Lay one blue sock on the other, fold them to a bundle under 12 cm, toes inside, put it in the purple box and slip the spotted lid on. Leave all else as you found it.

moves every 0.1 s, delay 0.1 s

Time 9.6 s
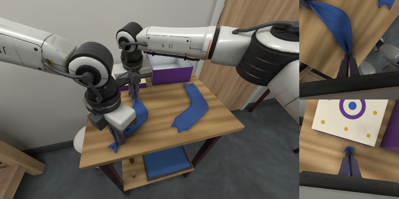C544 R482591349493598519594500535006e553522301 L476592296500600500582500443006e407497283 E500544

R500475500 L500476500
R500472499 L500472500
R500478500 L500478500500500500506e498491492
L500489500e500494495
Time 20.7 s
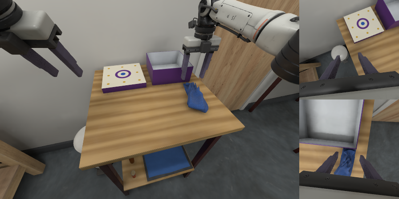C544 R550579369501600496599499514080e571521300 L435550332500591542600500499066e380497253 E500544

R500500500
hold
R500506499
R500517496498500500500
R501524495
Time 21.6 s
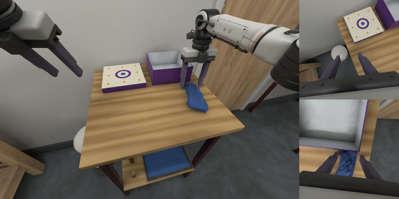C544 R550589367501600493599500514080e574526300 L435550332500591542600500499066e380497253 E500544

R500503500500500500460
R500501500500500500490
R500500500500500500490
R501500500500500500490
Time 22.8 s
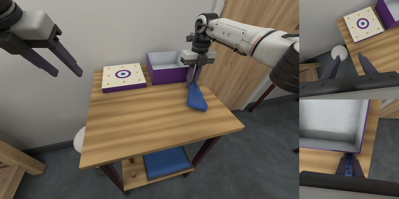C544 R550591367501600493599500514017e574527300 L435550332500591542600500499066e380497253 E500544

hold
hold
R500500500500500500497
R500498500501500500500
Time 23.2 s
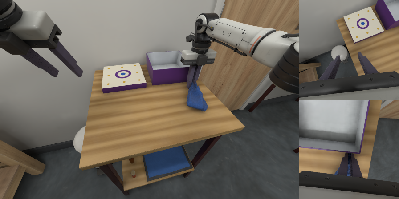C544 R550591367501600493599500514009e574527300 L435550332500591542600500499066e380497253 E500544

R501488497506501500500e526486491
R501477494511502501500e543477483
R502475489515503502500e551480478
R502479486517503502500e551485474
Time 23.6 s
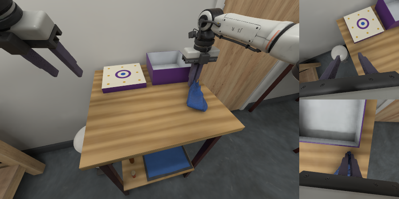C544 R551586365500600502599499512007e584522297 L435550332501591542600500499066e380497253 E500544

R502482484519503502500
R502485481521504502500
R502488479523504502500
R502492478524504501500
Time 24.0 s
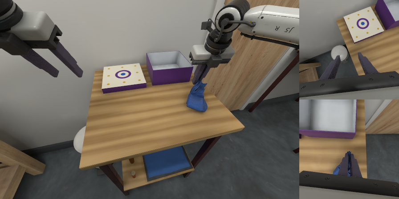C544 R552579360499596527600499507007e606517284 L435551332501591542600500499066e380497253 E500544

R501496478524504501500
R500499480523504501500
R499500482521504501505
R499502485512502500500
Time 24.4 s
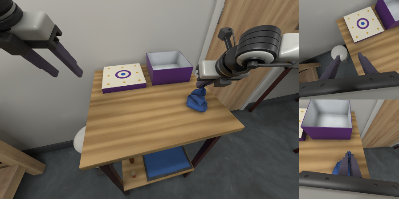C544 R553576350501577564600499500007e619519272 L435551332501591542600500499066e380497253 E500544

R499503488504500500510
R500504489500500500500
R500504488499500500506
R500503487
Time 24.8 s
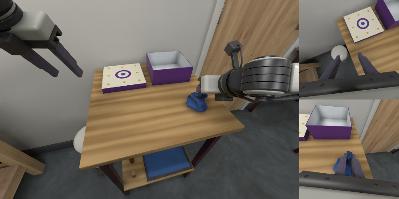C544 R553577344502569572600500498017e622522269 L435551332501591542600500499066e380497253 E500544

R500503488500500500508
R500502488
R500501488499500500528
R500494491496500500500
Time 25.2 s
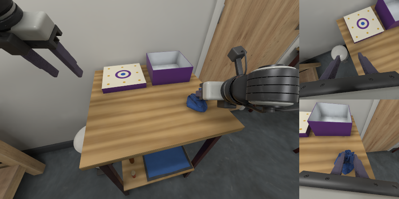C544 R553578338501569572600500498031e623523268 L435551332500591542600500499066e380497253 E500544

R500488494493500500538e497486498
R498485498491500500500
R497486502489500500540
R496487505487500500500
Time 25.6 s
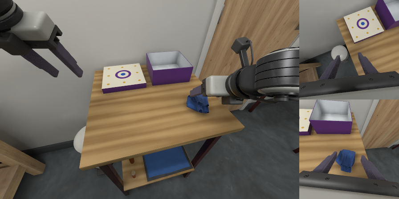C544 R553575335501574567600500498090e622518267 L435551332500591542600500499066e380497253 E500544

R496488507487500500500
R497493505491500500500
hold
hold
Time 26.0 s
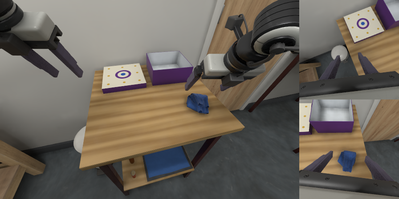C544 R551569337501586552600500498120e618514271 L435551332500591542600500499066e380497253 E500544

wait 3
R500500500
hold
hold
R500508499 L510509517501497500503
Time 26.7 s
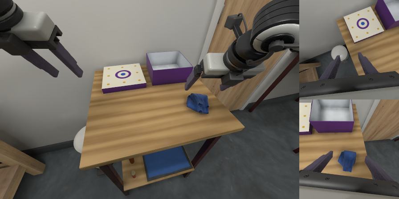C544 R551569338501586552600500498120e618514271 L435551332500591542600500499066e380497253 E500544

R499517497 L520517534502495500504
R500522498 L524521541502495501500
R499521497 L523520540502495500506
R499520496 L523520540502495500500e533498533
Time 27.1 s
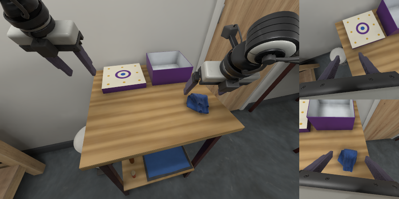C544 R551575337501586552600500498120e618516271 L442556343497590543600501505070e388494264 E500544

R499520497 L524521540503496500503e534500531
R499520497 L524520540503496500500e534505531
R499519497 L523520540503495500500e535509531
R499516498 L523520540503495500500e537512529
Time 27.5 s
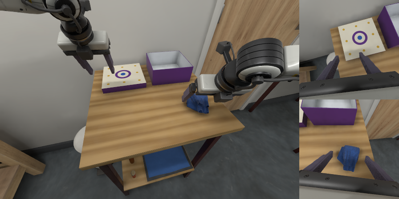C544 R550584335501586552600500498120e619519273 L452565361494589545599501512075e403495278 E500544

R499512499500500501460 L524520541503495500505e539516527
R500509499500500500460 L523520541503495500500e540520526
R501506500500500500460 L522519537503496500500
R500503500 L514512523502498500500
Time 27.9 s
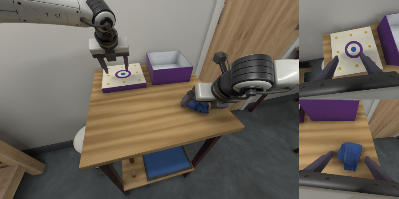C544 R550589335501586552600500498120e619522273 L462574378490587547598501520080e420502291 E500544

R500501500500500500460
R500501500500500500460
R500501500500500500490
R501501500499500500490
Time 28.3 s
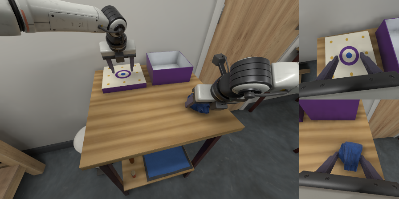C544 R550590335501585552600500498071e619522273 L465577384489587549597500522080e426506294 E500544

R501501500499500500490
R500501500500500500490
R500500500500500500490
R500501500500500500490
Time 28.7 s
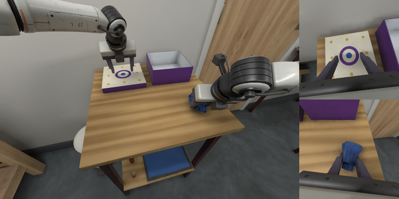C544 R550590335501586552600500498039e619522273 L465577384489587549598500522080e426505294 E500544

R500501500500500500490
R500501500500500500490
hold
R499501500500500500490
R500501500500500500490
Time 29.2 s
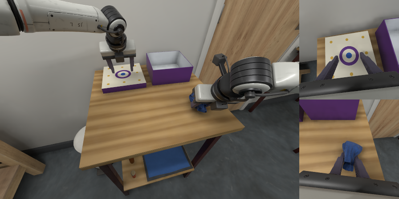C544 R550590335501586552600500498030e619522273 L465577384489587549598500522080e426505294 E500544

R500501501500500500490
R500501501500500500490
R500493501 L500504501500499500500
R499478502500499500494 L500512501
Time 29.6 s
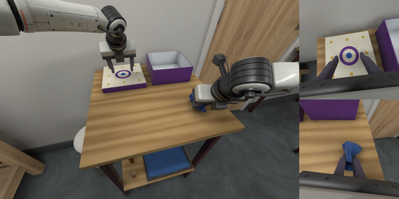C544 R550590335501586552600500498021e619522273 L465577384489587549598500522080e426505294 E500544

R497465509500497500500e497483497 L499515501
R493460518500496500494 L499513500
R490460525500496500500 L498508499
R488461529500496500500 L497504498
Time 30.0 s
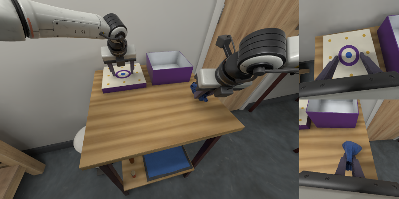C544 R548577339499586552600500502017e617516273 L465582384488587549597500523080e426508295 E500544

R486466533500496500500 L494503497
R484472537500497499496 L493503497
R483480541501497499509 L493503497
R482490545501497500500 L493503497
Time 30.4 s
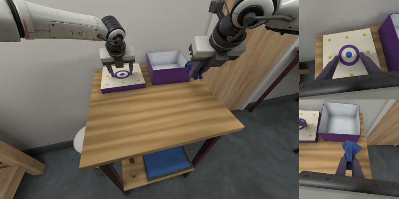C544 R542562353496586551600500507016e608511280 L464582384489586549597500523080e424507294 E500544

R482496547501497501500e469499521 L494503496
R481499547501497500500 L493503496
R481500547501497500500 L494500497
R481502547501497500500 L496495498
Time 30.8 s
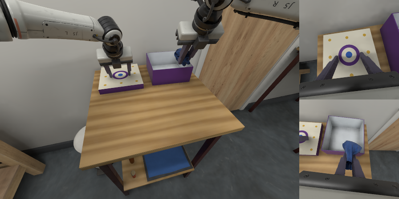C544 R534559373494586550599500512017e594510289 L461583382489586549597500523080e422506294 E500544

R482501545502497500500 L498488499
R484500542502498500500 L500482500
R486501537501498500500 L500481500
R491501522 L500489500
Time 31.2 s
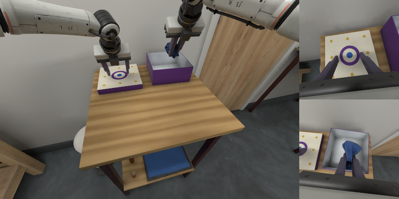C544 R526559392492586550599500516017e574514297 L460578382488586549597500523080e421504292 E500544

R498500508 L500496500
R502500502
hold
hold
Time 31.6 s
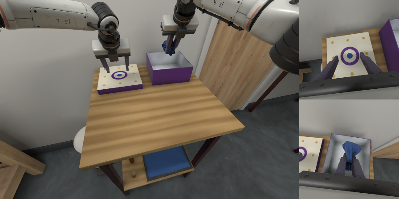C544 R524559398491586550598500517017e566516299 L460575382488587549597500523080e421503292 E500544

hold
R500517501
R499534503
R499541504
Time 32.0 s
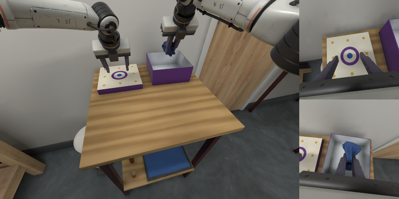C544 R524560398491586551599500517017e567517299 L460575382488587549597500523080e421503292 E500544

R499539503501501500500
R500536502
R500532501500500500540
R500526501500500500540
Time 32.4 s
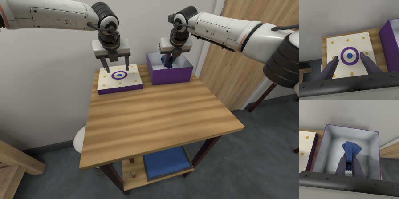C544 R524579399492586551599500516017e569525301 L460575382488587549597500523080e421503292 E500544

R499522500500500500540
R500512500500500500540
R500504500500500500540
R500500500500500500540
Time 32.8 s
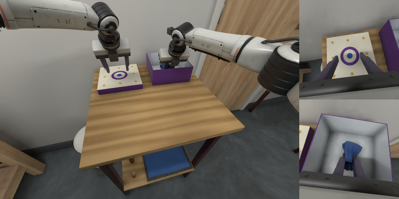C544 R524589399492586551599500516024e569529301 L460575382488587549597500523080e421503292 E500544

R500500500500500500540
R500500500500500500540
R500500500500500500525
hold
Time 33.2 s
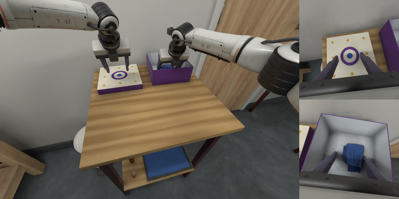C544 R524589399492586551599500516098e570529301 L460575382488587549597500523080e421503292 E500544

hold
hold
R500483499
R500466498
R500458497
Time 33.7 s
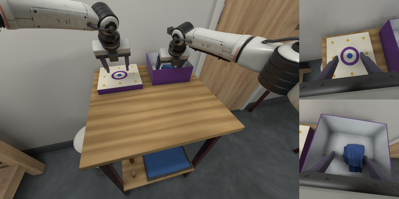C544 R524588399492586551599500516105e570528301 L460575382488587549597500523080e421503292 E500544

R501461497
R500461498
R500463498
R500478498
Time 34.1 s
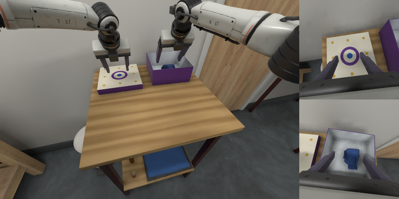C544 R524568398492585551599500516105e568520300 L460575382488587549597500523080e421503292 E500544

R501493500
hold
hold
R483499493503499501472 L485499495505500501479
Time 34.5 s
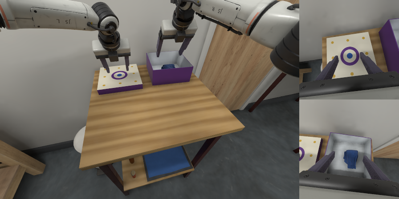C544 R524563398492586551599500516105e567517299 L460575382488587549597500523080e421503292 E500544

R467498486505498501460 L470498490510500502460e465493484
R461497483506498501460 L464497487512500502460e457498481
R461497484506498501460 L466497488511500502460e458505482
R462499485506498502460 L467498488511500503460e460509481
